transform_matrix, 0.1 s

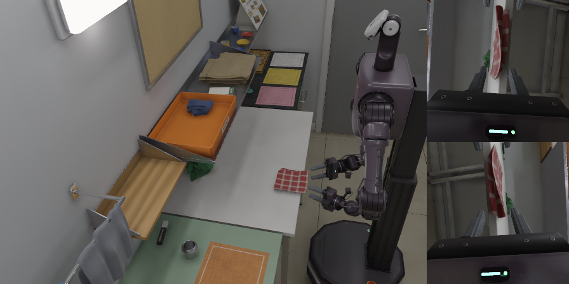R 275 -20 10, 90 43 -10, 11 0 99, 50. L 275 117 11, 89 -44 -10, -11 0 -99, 42. Base. Camera 258 1483 1324, 27 -76 -59, -96 -28 -8
right matrix: -0.431 0.113 0.895 0.275 0.901 0.003 0.433 -0.020 0.046 0.994 -0.103 0.010; gripper: 0.050
left matrix: -0.440 -0.109 0.891 0.275 -0.897 0.001 -0.443 0.117 0.048 -0.994 -0.098 0.011; gripper: 0.042
base: 0.000 0.000 0.000

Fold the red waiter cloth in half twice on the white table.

right matrix: -0.431 0.113 0.895 0.275 0.901 0.003 0.434 -0.021 0.046 0.994 -0.103 0.010
left matrix: -0.441 -0.109 0.891 0.276 -0.896 0.002 -0.443 0.117 0.047 -0.994 -0.099 0.009
